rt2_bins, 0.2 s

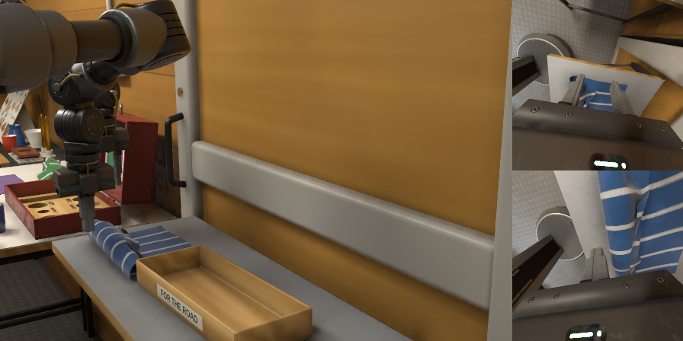R 412 27 75, 1 0 -100, 96 -29 1, 0. L 552 165 119, 1 0 -100, 96 -30 1, 46. Base. Camera -243 -1044 462, 72 66 -22, 67 -74 -2

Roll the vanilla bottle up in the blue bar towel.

0 128 128 105 128 128 128 255 128 128 128 128 128 128 147 128 128 128
